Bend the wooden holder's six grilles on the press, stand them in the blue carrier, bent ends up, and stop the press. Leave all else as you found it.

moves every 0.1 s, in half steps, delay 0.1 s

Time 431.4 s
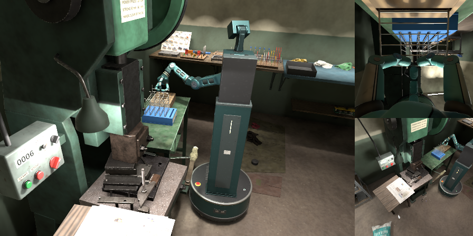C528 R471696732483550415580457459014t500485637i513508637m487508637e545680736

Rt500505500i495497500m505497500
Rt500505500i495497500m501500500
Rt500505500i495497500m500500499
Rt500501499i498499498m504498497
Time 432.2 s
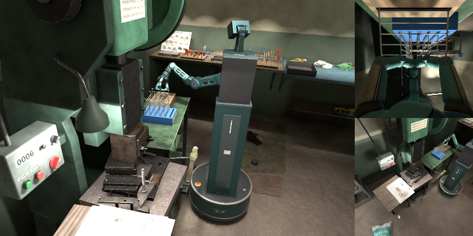C528 R471696732483550415580457459000t500492636i507504637m491505637e545680736

R501454506
R503442512
R506434522
R516434532497504500500
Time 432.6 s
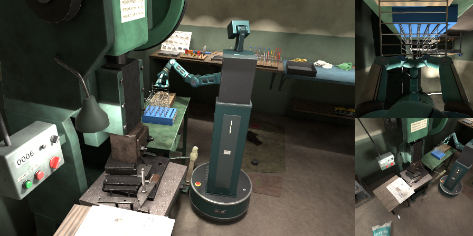C528 R471689733483550415580457458000t500492636i507504637m491505637e544675738

R530440540493512502500t500504497i494497495
R551452548489520502500i493496495m508496495
R571464553485526504500t500505496i493496494m508495494
R586472552484530505500i492495494m509495494
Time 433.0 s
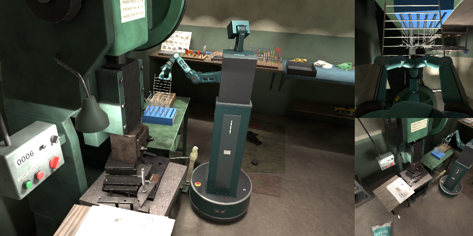C528 R477674742475546415577456453000t500492636i507504637m492505637e548672744

R597474550485534506500
R603478552487536508500t500506496i491495493m510494493
R611482553488538506500
R616486559492540504500
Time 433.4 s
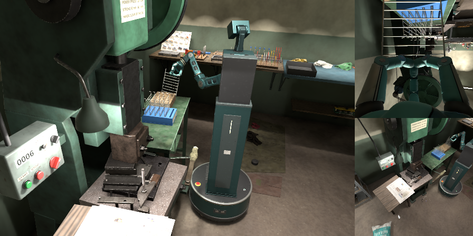C528 R497668754451536420565454440000t500493636i507504637m492505637e564686750

R618490566495540504500
R615496571496538502500
R608500573498538499500
R588500563500532500500
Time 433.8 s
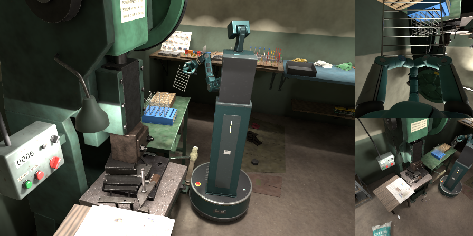C528 R522666768428531438545452425000t500493636i507504637m492505637e584694755

R559500544500522500500
R531500526500512500500
R510500510
hold
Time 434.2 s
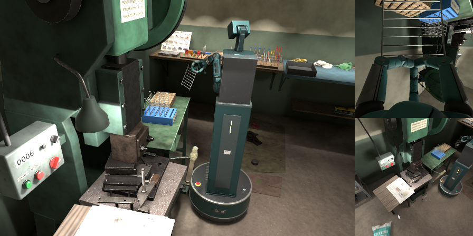C528 R536666779418531452531452418000t500493636i507504637m492505637e595695757

hold
hold
hold
hold
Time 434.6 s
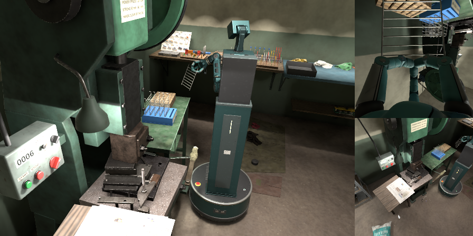C528 R536666779418531452530452418000t500493636i507504637m492505637e595695757

hold
hold
B497500500
B491500500
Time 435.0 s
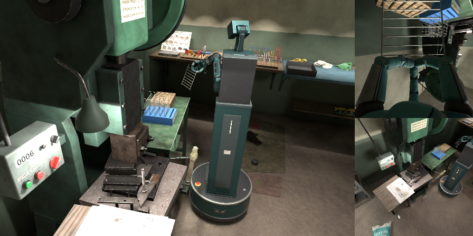C528 R536666779418531452530452418000t500493636i507504637m492505637e595695757

B485500500
B479500500
B473500501
B467500501
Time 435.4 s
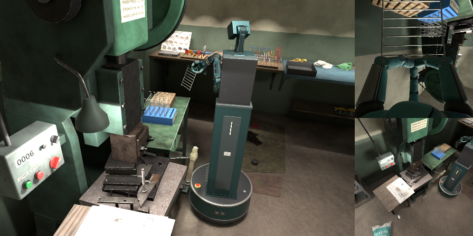C528 R535666773418531452531452418000t500493636i507504637m492505637e594695751

B461500501
B456500501
B452500502
B447500502
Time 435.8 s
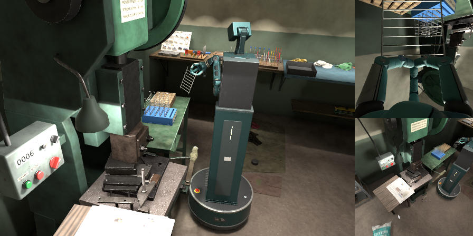C528 R532666757418531452531452418000t500493636i507504637m492505637e591695735

B443500502
B439500502
B436500502
B433500502
